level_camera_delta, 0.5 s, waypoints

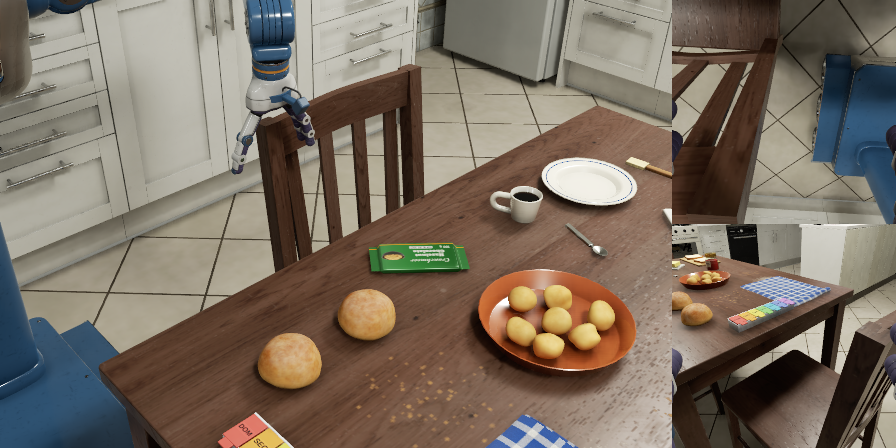R -530 588 559, 99 15 -4, -4 -4 -100, 126, tips 0 -75 146, 12 74 147, -12 74 147. L -111 640 1182, -3 100 8, -74 3 -67, 126, tips 0 75 145, 12 -74 147, -12 -74 147. Camera 795, 0 56 83, 100 0 0

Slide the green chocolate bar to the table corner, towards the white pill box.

R501450500500500500500 L500452501501500501500
